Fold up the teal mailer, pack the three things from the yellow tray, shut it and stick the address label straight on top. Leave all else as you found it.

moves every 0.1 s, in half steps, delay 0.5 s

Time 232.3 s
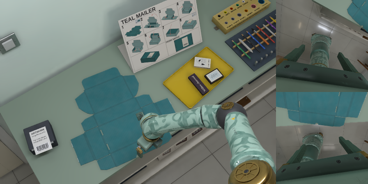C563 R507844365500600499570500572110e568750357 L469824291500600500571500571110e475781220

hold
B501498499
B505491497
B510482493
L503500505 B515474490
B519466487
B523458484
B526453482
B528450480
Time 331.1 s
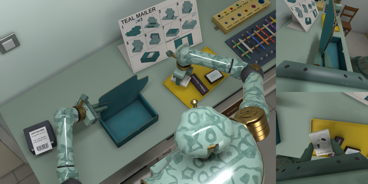C563 R544872457501600501549499587057e612815432 L459851414568555549556504417006e434827316

R412496432499516502500
R412496434499514502500
R411498436499512502500
R409500436500512500500e406506472
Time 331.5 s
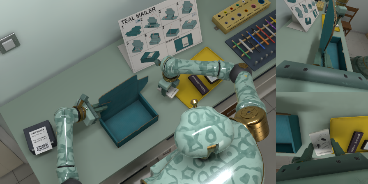C563 R527869441501600500562499579057e599816434 L459851414568555549556504417006e434827316

R409500437500512500500e406506464
R409498437499512502500
R411500438499512502500
R418508442499512502500
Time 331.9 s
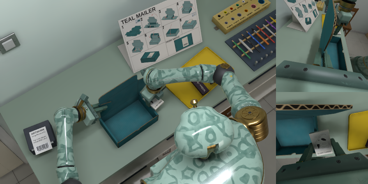C563 R509868426501600500571499571057e581816433 L459851414568555549556503417006e434827316

R430520450499510502500
R455546469499506502500
R483574488
R498588499
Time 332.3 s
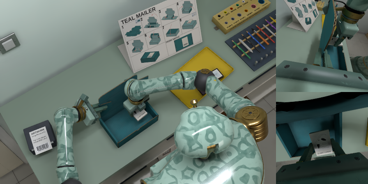C563 R490868413501600500577499564057e561817426 L459851414568555549556503417006e434827316

R501586503
R502564501
R503540503502500501510
R503518503
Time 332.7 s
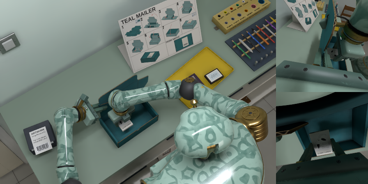C563 R476873402501600500581499559057e547817416 L459851414568555549556503417006e434827316

R502508501500500500500
R500502500
hold
hold
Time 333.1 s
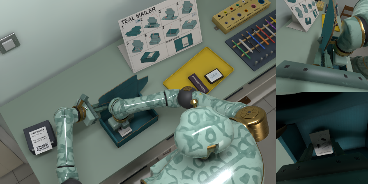C563 R475889402501600500581500558057e547824410 L459851414568555549556503417006e434827316

hold
hold
R500468500
R500434500
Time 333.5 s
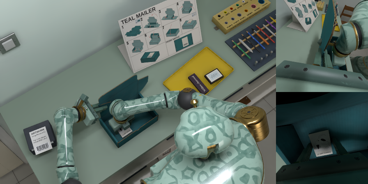C563 R476891402500600500581500558067e547825410 L459851414568555549556503417006e434827316

R499408502
R503400503500498500497
R522416517500492500500
R545446535499482497500
R570474551499472497500
R583490562499466497500
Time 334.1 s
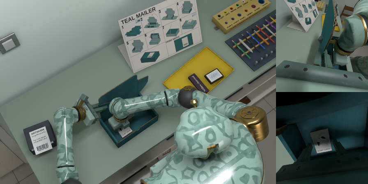C563 R476885402500600500581500558067e547823412 L459851414568555549556503417006e434827316

R590498566501464498500e592510542
R592500567500464500497e594512534
R592502567499464497500e595508530
R592502567499464497500e593502523
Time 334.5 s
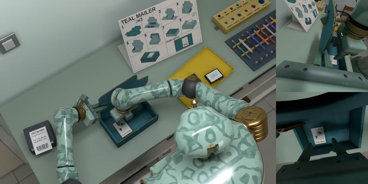C563 R480868406500600500577500563064e551816420 L458851413568555549556504417006e434827316

R593502565501464498500e593500517
R594504561501464498500e593500511
R594506559501464498500e593498504
R593506557500464500500e590496499
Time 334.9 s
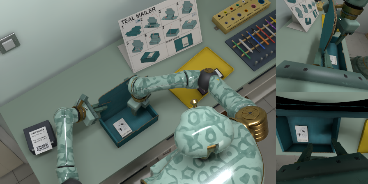C563 R498867419499600500559500581061e570818430 L458851413568555549556503417006e434827316

R596508556501464498500e588494492
R596510554499466497500
R596510554501466498500
R597512552500464500500
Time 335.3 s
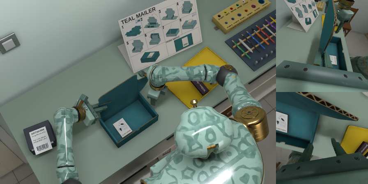C563 R517867432500600500536500593061e590818433 L458851413568555549556504417006e434827316

R597512552500464500500
R596512554501464498500
R597510552501464498500
R597510552500464500500
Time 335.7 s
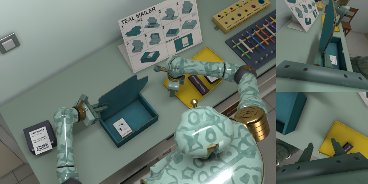C563 R537869444500600500511500599061e608817432 L458851413568555549556503417006e434827316

R597510552500464500500
R595510551501464498500
R591510550501466498500
R582508545500470500500
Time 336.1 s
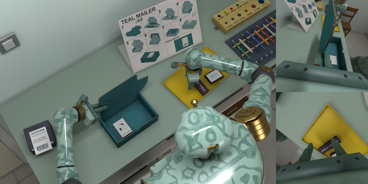C563 R558871455500600500485500599061e625813428 L458851413568554549556503417006e434827316

R555504530500480500500
R527502515500490500500
hold
hold
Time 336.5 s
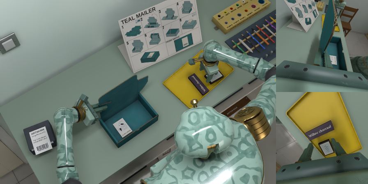C563 R578874466500600500461500592061e636808424 L458851413568554549556503417006e434827316

hold
hold
R491526495501500498503
R484552491
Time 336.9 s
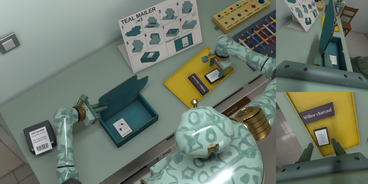C563 R590875473500600499447500585061e640805422 L458851413568555549556503417006e434827316

R484560491500500500500
R489552494
R497542497
R501534498500500500497
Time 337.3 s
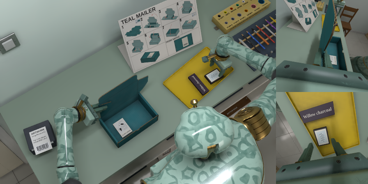C563 R590875473500600500447500585061e640805422 L458851413568555549556503417006e434827316

R501518498500500500496
R501506498
R501500498
hold
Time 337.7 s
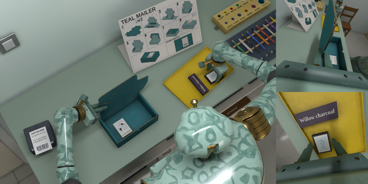C563 R588886471500600500447501585064e636811422 L458851413568555549556503417006e434827316

R500500500500500500497
R500498500500500500496
hold
hold
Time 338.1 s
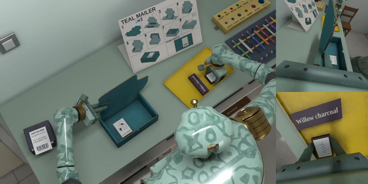C563 R588890471501600500447501585060e635813422 L458851413568555549556503417006e434827316

hold
R500500500500500500496
R500490500500500500509
R500474500
R498454499
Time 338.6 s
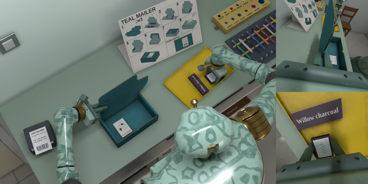C563 R588890471501600500447501585057e636813422 L458851413568555549556503417006e434827316

R498438499
R499444502
R500472500500500500500
hold
R500500500
hold
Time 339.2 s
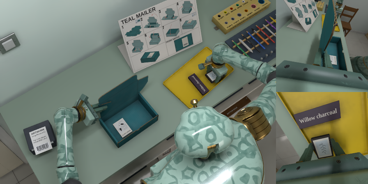C563 R588886471500600500447500585057e637810422 L458851413568555549556503417006e434827316

R478494489500510500500
R443490467500528500500
R415486450500540500500
R409484444500544500500
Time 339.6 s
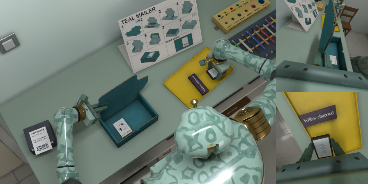C563 R588879471500600500447500585057e639807422 L458851413568555549556503417006e434827316

R409482444500544500500
R409482444499546502500
R407484443499546502500
R409484444498546499500e438528518
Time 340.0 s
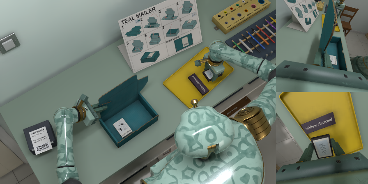C563 R580877466501600500458500591057e637808423 L458851413568555549556503417006e434827316

R408484446498546499500
R408484446500546500500
R409484444499546502500
R408484446499544502500
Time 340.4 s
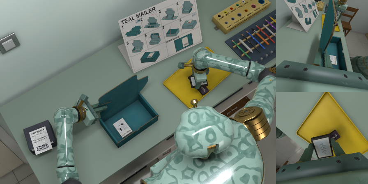C563 R561873454500600500490500599057e629812426 L458851413568555549556503417006e434827316

R406486447499544502500
R404488451500542500500
R403492455500540500500e403508501
R403496457499538502500
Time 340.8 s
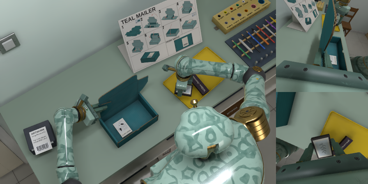C563 R542870443501600500522500597057e615817430 L458851413568555549556503417006e434827316

R400500458499536502500
R399498460499536502500
R405504462500534500500
R415514465502530501500
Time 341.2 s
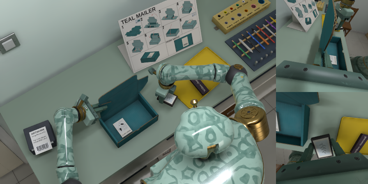C563 R522868432501600500551500586057e597818433 L458851413568555549556503417006e434827316

R438534476501522503500
R470564488
R494582498e500550466
R502586501
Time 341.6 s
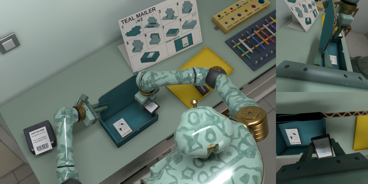C563 R502867423501600499572500570057e576818431 L458851413568555549556503417006e434827316

R502574501
R503550503
R503528503500500500510
hold
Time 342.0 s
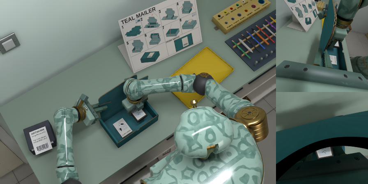C563 R491877418500600500580500560057e563821425 L458851413568555549556503417006e434827316

hold
hold
hold
hold
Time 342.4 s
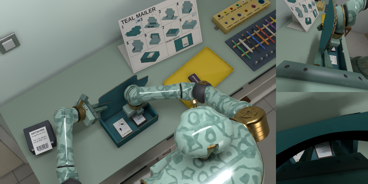C563 R491890419500600500580500560060e563828420 L458851413568555549556503417006e434827316

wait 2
R498468499
R498434499
R498406499
R505400504500502500497
R526418517500502500496
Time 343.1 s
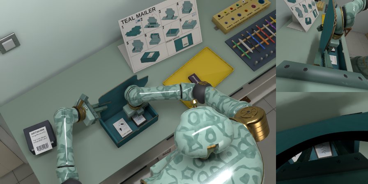C563 R491891419500600500580500560067e563829419 L458851413568555549556503417006e434827316

R551446531
R576474545498500499497
R590490554498502499500
R598500556501502498497
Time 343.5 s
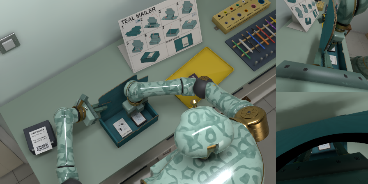C563 R491876418500600500580500560067e563824423 L458851413568555549556503417006e434827316

R600504557501502498500e598500514
R598506554498502499497e597502506
R599510552
R597512552501502498497
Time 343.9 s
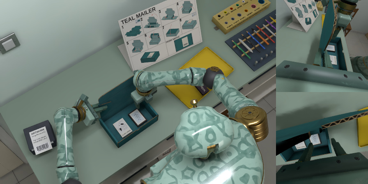C563 R503867426499600500580501559060e573818431 L458851413568555549556503417006e434827316

R599516552
R599516552501502498497
R597516552
R597516552
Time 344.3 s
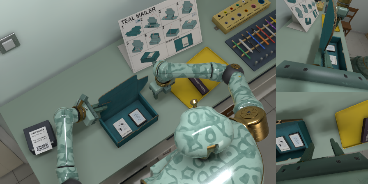C563 R523867437499600500581501558054e594817434 L458851413568555549556503417006e434827316

R597516552
R594516549500502500500
R583514543
R555508530
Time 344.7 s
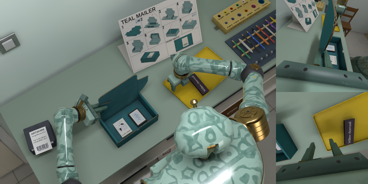C563 R544871448500600500582500557048e613815432 L458851413568555549556503417006e434827316

R527504515
hold
R502500501
hold
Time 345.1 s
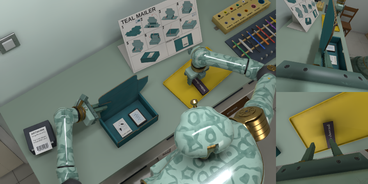C563 R564874459500600500582500557048e628810428 L458851413568555549556503417006e434827316

hold
R500528500500502500503
R500554500
R500560500500502500500
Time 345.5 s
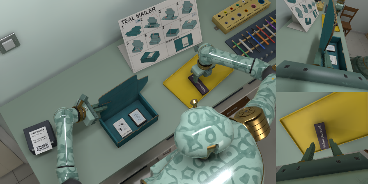C563 R570875462500600500582500557048e632808427 L458851413568555549556503417006e434827316

R500550500
R500540500
R500532500
R499518502
hold
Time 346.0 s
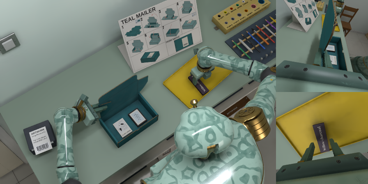C563 R570882462500600500583500556051e631811426 L458851413568555549556503417006e434827316

R500500500
R500500500500500500497
hold
hold
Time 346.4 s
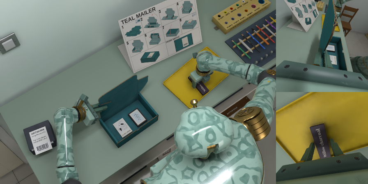C563 R570890462500600500583500555051e629815425 L458851413568555549556503417006e434827316

R500498500500500500497
hold
R500500500500500500497
R500500500
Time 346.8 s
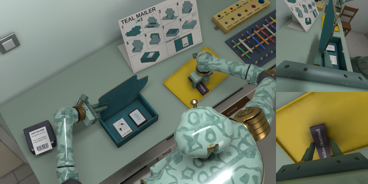C563 R570891462500600500583500555048e629815425 L458851413568555549556503417006e434827316

R500500500500500500497
hold
hold
hold
